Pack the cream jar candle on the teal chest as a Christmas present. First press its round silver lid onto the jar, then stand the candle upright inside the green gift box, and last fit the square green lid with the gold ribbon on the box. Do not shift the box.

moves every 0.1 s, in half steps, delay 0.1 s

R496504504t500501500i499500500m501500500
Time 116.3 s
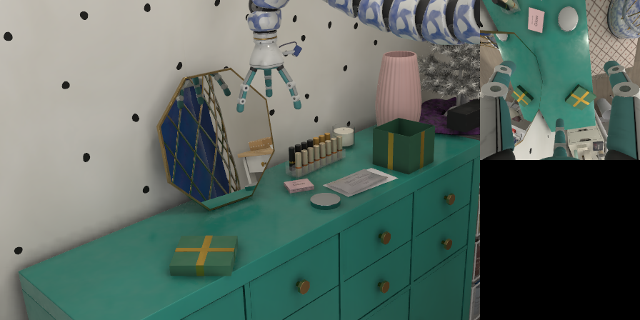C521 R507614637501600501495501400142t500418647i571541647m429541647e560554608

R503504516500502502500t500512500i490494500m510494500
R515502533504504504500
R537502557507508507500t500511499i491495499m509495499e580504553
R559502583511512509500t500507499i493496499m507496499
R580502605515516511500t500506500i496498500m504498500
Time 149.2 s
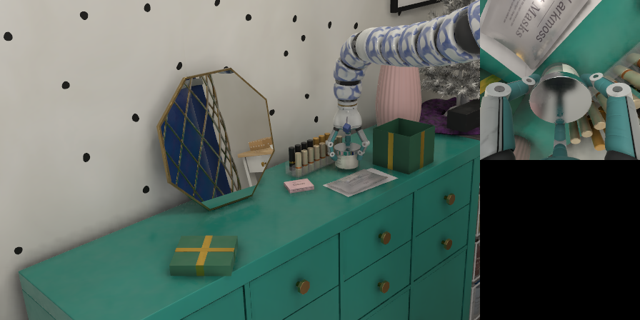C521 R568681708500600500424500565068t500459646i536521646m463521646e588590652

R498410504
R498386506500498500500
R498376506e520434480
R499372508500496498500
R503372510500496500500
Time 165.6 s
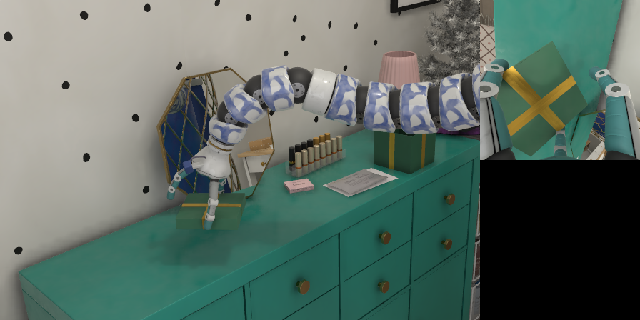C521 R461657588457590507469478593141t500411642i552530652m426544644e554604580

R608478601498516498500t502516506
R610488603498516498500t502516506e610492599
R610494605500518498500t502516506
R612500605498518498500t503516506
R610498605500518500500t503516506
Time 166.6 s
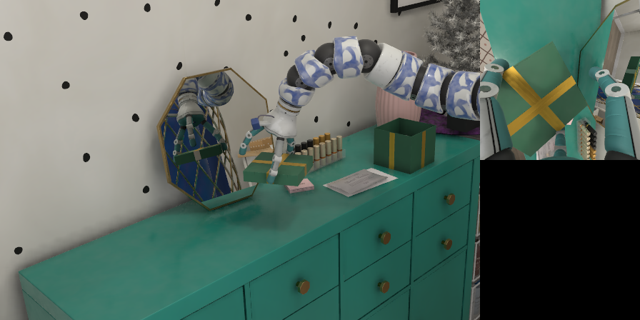C521 R504649627460590516491478597141t500411642i552530652m426544644e594604614

R610498605500518500500t503516506e618476556
R612500605500518500500t503516506
R612500605500518500500t503516506
R612500605500518498500t503516506
R610498605500516498500t503516506
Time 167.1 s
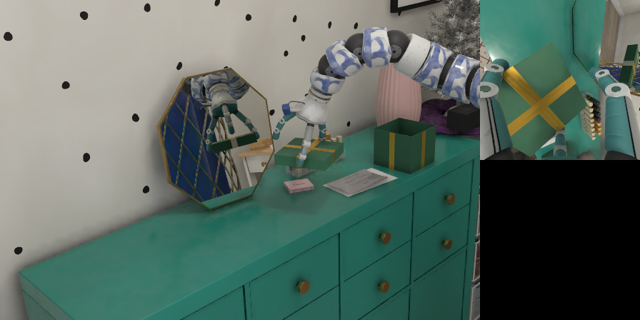C521 R526648647462590521502478598141t500411642i552530652m426544644e614602624

R608498605498516500500t503516506
R606498603500516500500t503516506
R604496601500516500500t503516506m512480506e592494528
R604496601500516500500t503516506
R606496603500518500500t503516506
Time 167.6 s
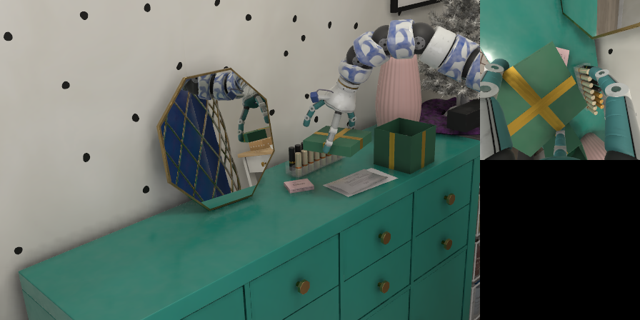C521 R548647667465590525513478597141t500411642i552530652m426544644e631600631

R608498605500518500500t503516506m513481507e585498521
R610498605500518498500t503516506e581498521
R610498605500518498500t503516506e581492521
R612498605500518498500t503516506
R612498605500518500500t503515506
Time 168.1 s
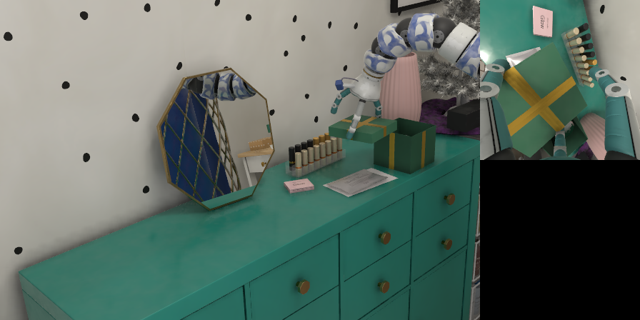C521 R569646686468590528524479595142t500412642i552530652m424544643e644601636

R612498607500518500500t503515506
R612500607502514500500t503515505
R610504607502510500500t503515505
R606516603t503515505e558498523
R599528594t503515506e553504518
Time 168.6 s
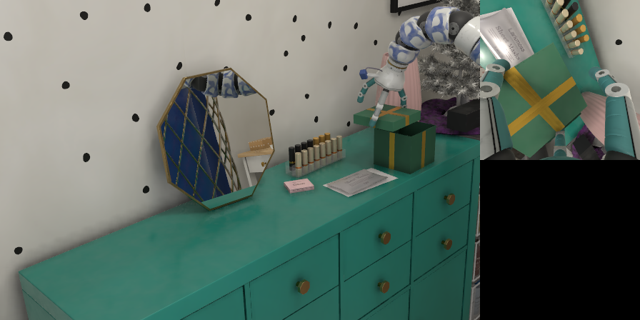C521 R591645706471590531533479592141t500412643i552530652m424545643e655599641

R576540574t503515506e541514511
R550548550502502498500t503515506m515480508
R526538528t503515505
R509524515t503515505
Rt503515505
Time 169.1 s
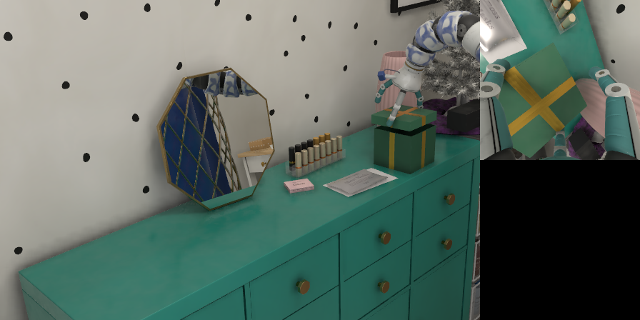C521 R606651719472590532534478591142t500412643i552530652m423545643e658602644

Rt503514505
R500506504t503514505
Rt503514505
Rt503514505
Rt503514505m516480508
Rt503514505
R500504502t503514505
Rt503514505
Rt503514505m516479508
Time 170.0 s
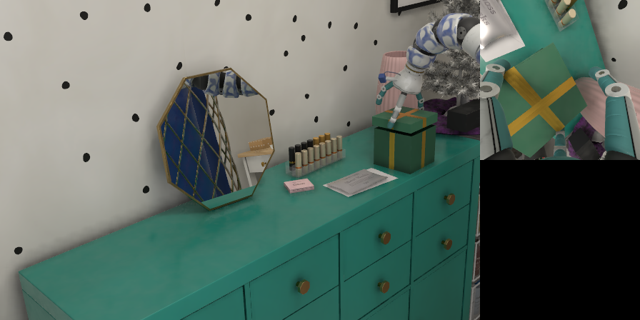C521 R607652720472590533535478591142t500412643i552530652m424545643e658603643

Rt503514505
Rt503514505
Rt503514505m517479508
Rt503514505
Rt503514505
R498504500502496502500t503514505
R498506498504494502500t503514506
R498510498t503514506
R498514500t503514506
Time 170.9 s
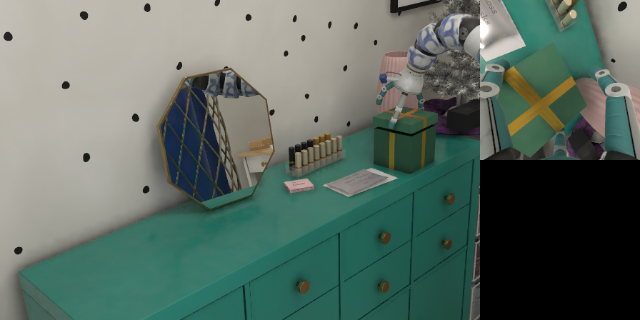C521 R607652719471590533533477591142t500411642i552530652m424544643e659604643

R498514502t503515505
R498514502t503515505
R498514502t503515505
R498514504t503514505
R498516504t503514506
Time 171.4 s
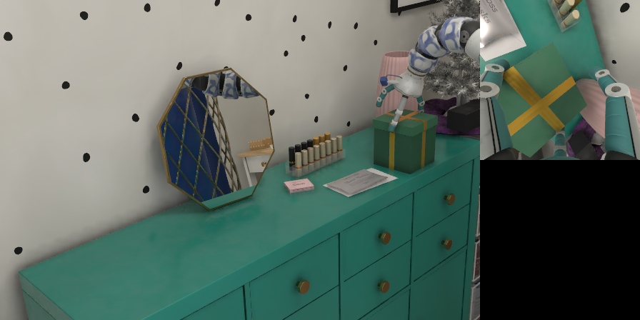C521 R607654719470589533532476592142t500412642i552530652m424544643e660605642

R498518504t503514506
R498520504t503515506
R498506502t503515505m515479507
Rt503515505
Rt503514505
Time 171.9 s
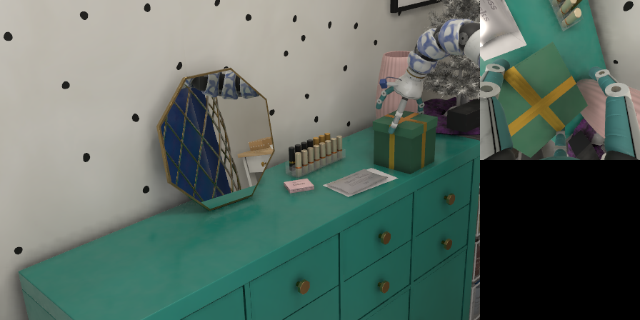C521 R606655719471590534532476592141t500412643i552530652m425545643e659606642

Rt503514505
Rt503514505
Rt503514505
Rt503514505
R500504506t503514506
R500500506t503514506
R500498506500502504500t503515506
R500496506t503515506
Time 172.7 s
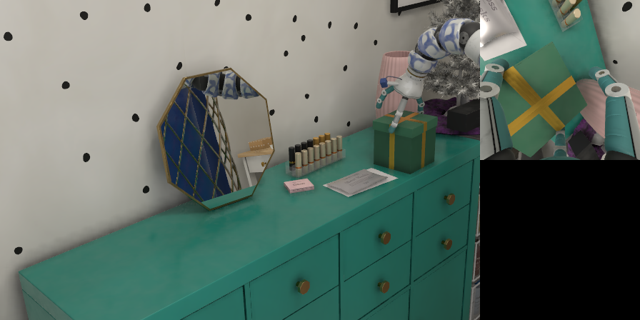C521 R607655719471590534532476592142t500411642i552530652m425544644e659605642

R500496506t503515506m514479507
R500500504t503515506
R500506504t503515506
R500510504t503516506
R498514504t503516506
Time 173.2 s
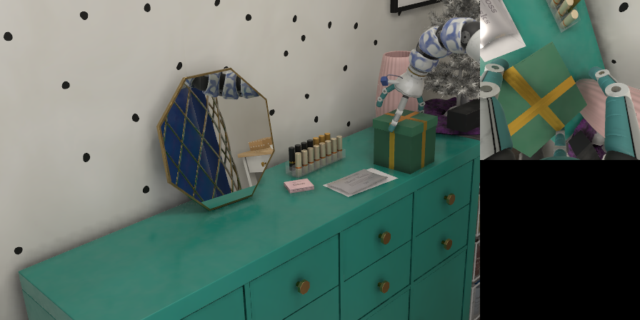C521 R607654719470589534533477591142t500410642i552530652m425544644e660605642

R498516504t503516506
R498518504t503515506
R498520504t504515506
R498520504t504515506
R498520504t504516506m513480507
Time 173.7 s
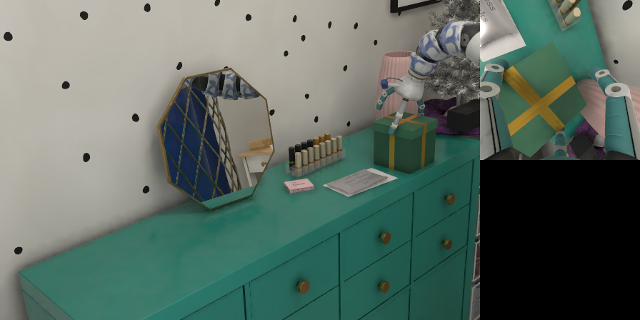C521 R607657719470589534533477591142t500411642i552530652m425544644e660607641

R498520504t504516506
R498520504t504516506
R498520504t504515506m514480507
R498520504t504515506
R500520502t504515506
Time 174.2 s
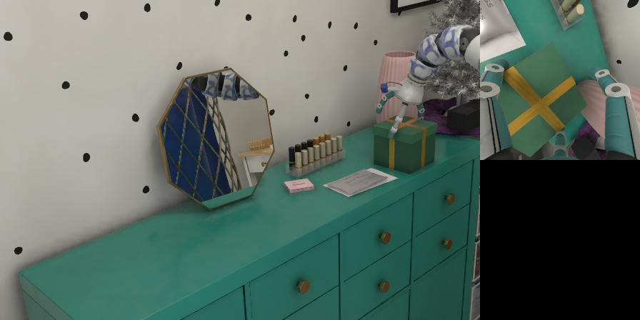C521 R607660719469589534533477591142t500411642i552530652m424544643e659608641

R500520502t504515506
R500516502t504515506
R498514504t504515506
R498504504t504515506
R498504504t504515506
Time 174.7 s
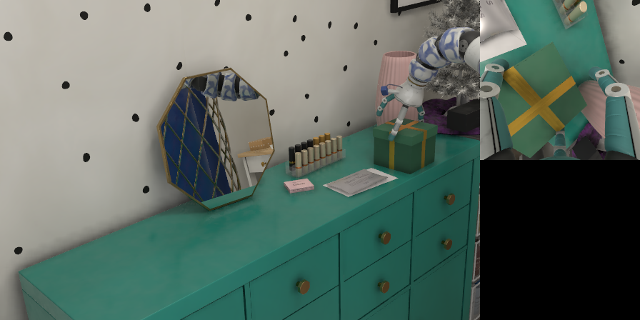C521 R607662719470589533533477592142t500411642i552530652m424544643e659609641

Rt504515506
Rt504515506
Rt504515506
Rt504515506
Rt502509504m510490505
Rt500501501m501498501
Rt500498500i502501500m498501499
Rt500497499i504502501m497501498
Rt500495496i513508497m494502495
Rt500486488i527516487m483508486
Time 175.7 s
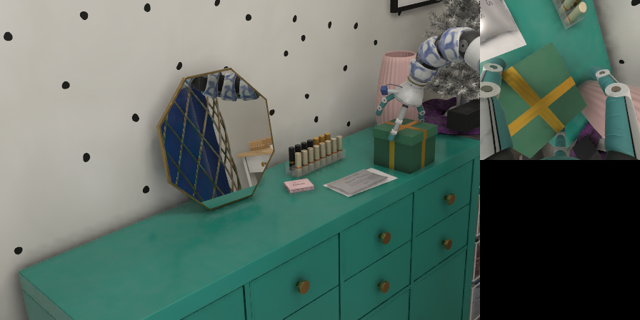C521 R607661719469589533533477592142t500407641i554531652m422547641e659609641

Rt500487488i527515485m481509485
Rt500495495i521512487m491505493
Rt500503502i511506492m502499502
Rt500505504i506503495m506496504
R498496504i503502497
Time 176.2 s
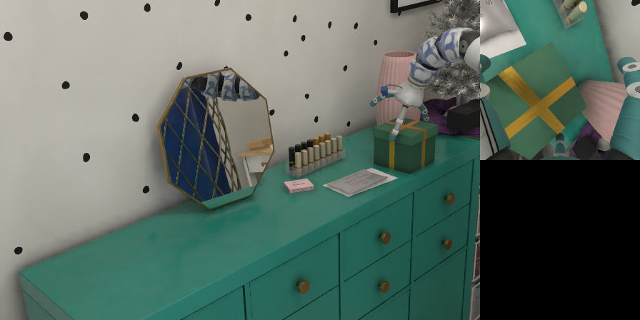C521 R607662719470589534533477591142t500396631i584548637m408553631e659609640

R498478504
R500454498
R503426488
R508406471
R514396447498500500500
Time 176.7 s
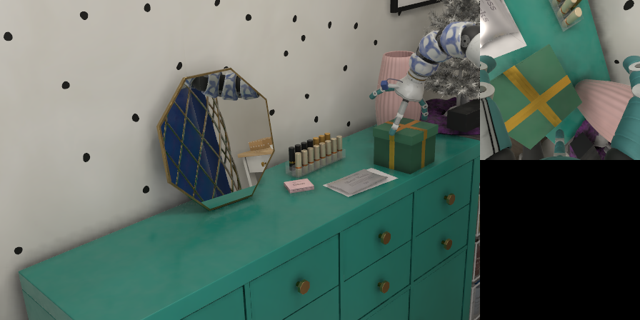C521 R607655718470589534533477591142t500399634i587550634m413550634e661606641

R520398425
R525414412
R525434412
R520454425498500500500
R512470447
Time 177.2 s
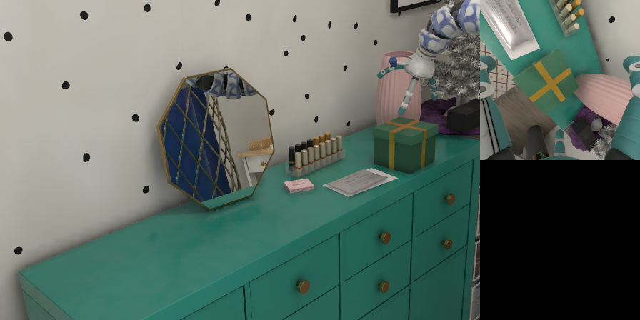C521 R611636705470589534534476591142t500399634i587550634m413550634e672598637

R509486469
hold
hold
hold
hold
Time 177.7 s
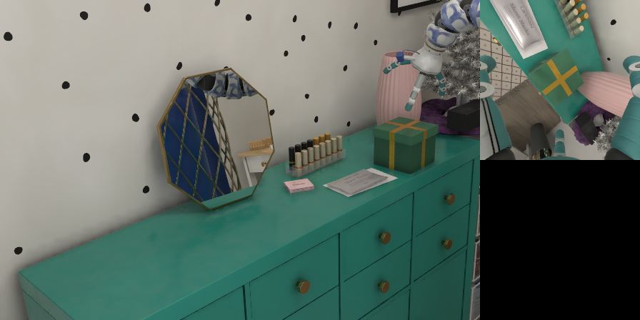C521 R613632697470589534534477591142t500399634i587550634m413550634e677596635

hold
R498504504
hold
hold
hold
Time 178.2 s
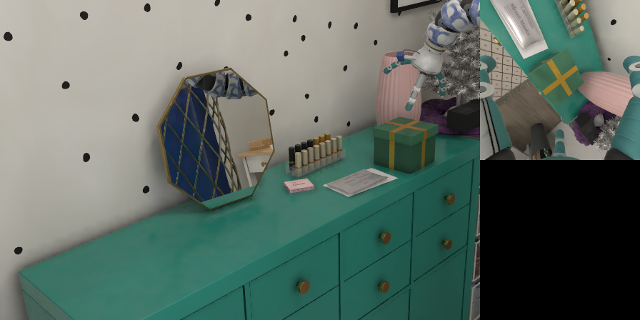C521 R613632697470589534534477591142t500399634i587550634m413550634e677596635

hold
hold
hold
hold
hold
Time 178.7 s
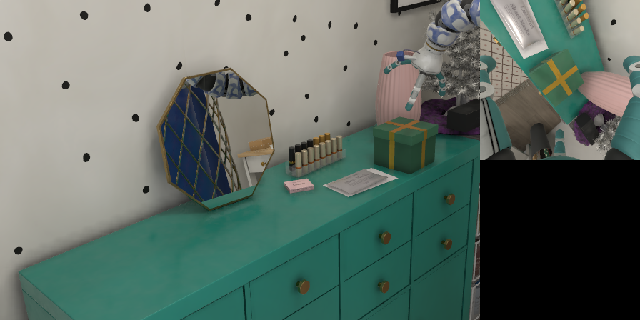C521 R613632697470589534534477591142t500399634i587550634m413550634e677596635

done
